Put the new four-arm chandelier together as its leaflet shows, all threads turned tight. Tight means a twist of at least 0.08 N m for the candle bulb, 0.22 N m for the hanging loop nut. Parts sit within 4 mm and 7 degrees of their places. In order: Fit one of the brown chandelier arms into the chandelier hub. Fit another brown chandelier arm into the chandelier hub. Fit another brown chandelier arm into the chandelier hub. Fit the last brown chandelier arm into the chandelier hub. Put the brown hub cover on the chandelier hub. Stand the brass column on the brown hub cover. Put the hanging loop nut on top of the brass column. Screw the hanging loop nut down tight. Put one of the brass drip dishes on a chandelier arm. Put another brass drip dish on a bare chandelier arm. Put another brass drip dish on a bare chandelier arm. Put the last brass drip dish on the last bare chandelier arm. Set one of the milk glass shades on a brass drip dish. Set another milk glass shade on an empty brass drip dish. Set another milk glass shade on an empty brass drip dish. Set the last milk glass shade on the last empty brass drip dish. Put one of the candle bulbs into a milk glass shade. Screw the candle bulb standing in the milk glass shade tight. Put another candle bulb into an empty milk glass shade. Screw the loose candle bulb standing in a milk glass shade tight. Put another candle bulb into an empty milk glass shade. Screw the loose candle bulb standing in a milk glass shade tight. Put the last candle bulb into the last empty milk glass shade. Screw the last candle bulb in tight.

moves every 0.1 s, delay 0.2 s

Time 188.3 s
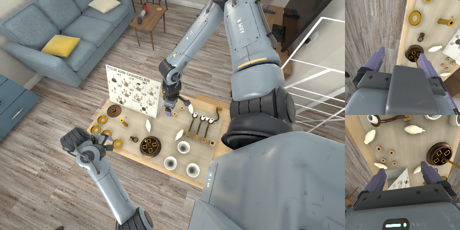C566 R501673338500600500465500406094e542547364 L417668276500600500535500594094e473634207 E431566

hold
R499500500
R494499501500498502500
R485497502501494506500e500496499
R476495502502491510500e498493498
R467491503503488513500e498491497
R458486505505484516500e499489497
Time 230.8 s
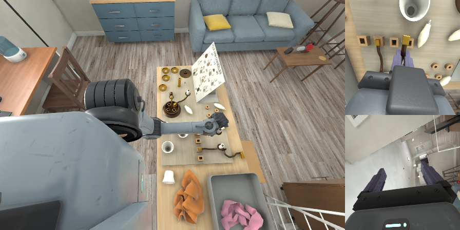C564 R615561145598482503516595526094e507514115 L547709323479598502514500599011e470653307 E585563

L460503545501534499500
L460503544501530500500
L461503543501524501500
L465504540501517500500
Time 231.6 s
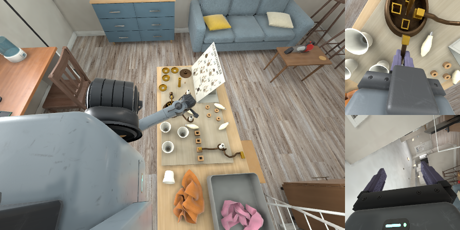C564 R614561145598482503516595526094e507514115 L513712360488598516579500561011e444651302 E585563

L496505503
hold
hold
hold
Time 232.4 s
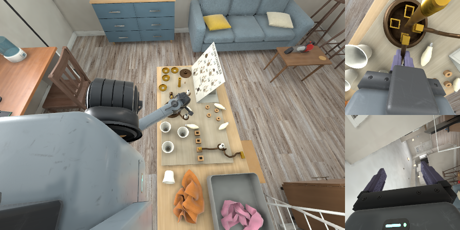C564 R615561145598482503516595526094e507514115 L508717366488598516580500560011e444652301 E585563

L500505500501500499500
L500505501
L500505500
L500505500
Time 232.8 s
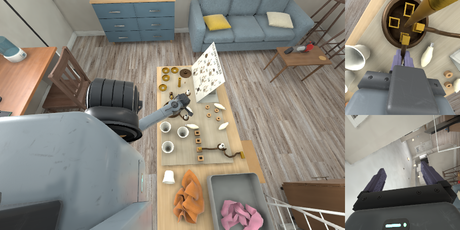C564 R615561145598482503516595526094e507514115 L508719366489598517580498560011e444652300 E585563

L500505500
L500505500
L500505500
L500505500
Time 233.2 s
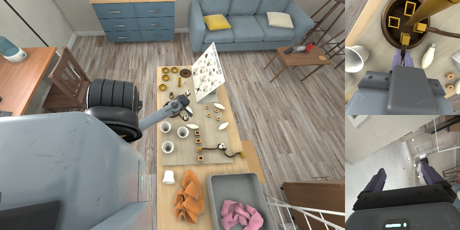C564 R615561145598482503516595526094e507514115 L508722366489598517580498560011e444652300 E585563

L500505500
L500505500
L500505500
L500505501
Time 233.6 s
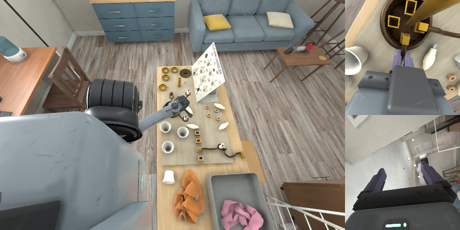C564 R615561145598482503516595526094e507514115 L508724366489598518580498560011e445652301 E585563

L500505501
L500504500
hold
hold
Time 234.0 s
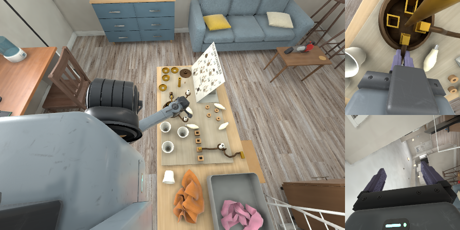C564 R611561144598482503516595526094e504514113 L504727364489598517580498560011e442652299 E585563

L500501500499500500525
hold
hold
hold
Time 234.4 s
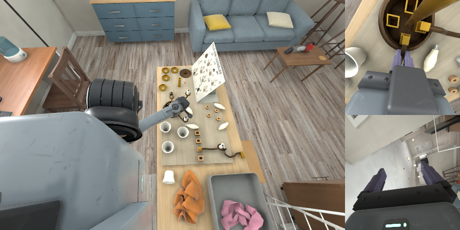C564 R615561145598482503516595526094e507514115 L508727366488598517580499560011e446652301 E585563

hold
L500500500
L500492500
L500477500
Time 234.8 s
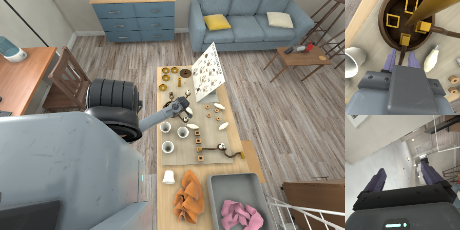C564 R615561145598482503516595526094e507514115 L508727366489598517580499560036e446652301 E585563

L504461497500498500500
L513450491500494500500
L524449484499487500500e507500511
L533456477498476500500e518502517
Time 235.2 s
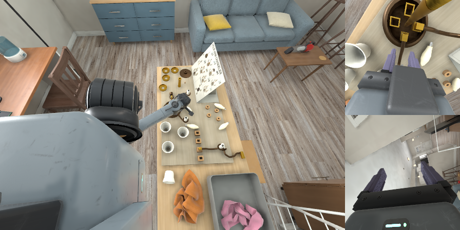C564 R615561145598482503516595526094e507514115 L509715364488598517578499562036e444652300 E585563

L540466471499467500500e527502523
L543477468499462501500
L545488467499462502500
L547499466500464502500
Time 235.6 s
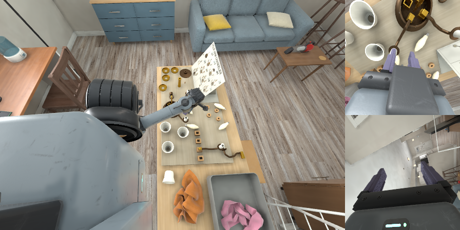C564 R615561145598482503516595526094e507514115 L524697354484598510549499587036e451652307 E585563

L546509467500470502500
L541518470500480502500
L534524475500490501500
L525526482500496500500
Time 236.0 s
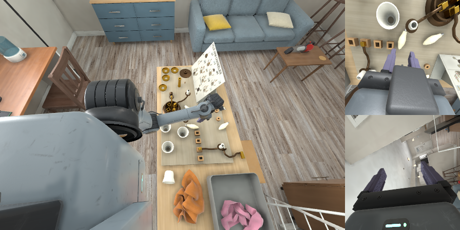C564 R615561145598482503516595526094e507514115 L544698339478597500501500600036e469651313 E585563

L515521489
L507511496
hold
L500500500
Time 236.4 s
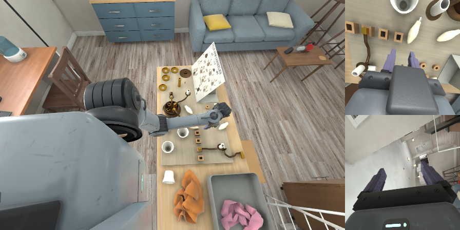C564 R615561145598482503516595526094e507514115 L554708332477597499495500600036e480651309 E585563

hold
hold
hold
B500493500
B499478499
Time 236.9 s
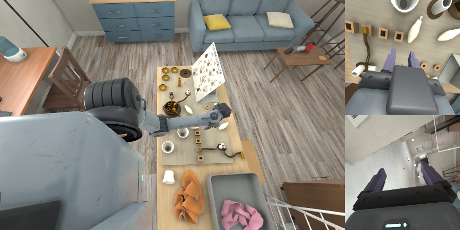C564 R615561145598482503516595526094e507514115 L554708332477597499495500600036e481651309 E585563

B499463499
B498452499
B498447498
B498448498
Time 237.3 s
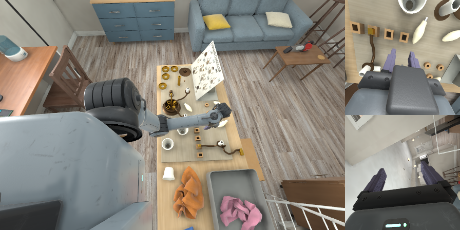C562 R615558143598482503516595526094e508511113 L555705331477597499495500600036e482648307 E585563

B499456499
B499470499
B499487500
L499499504
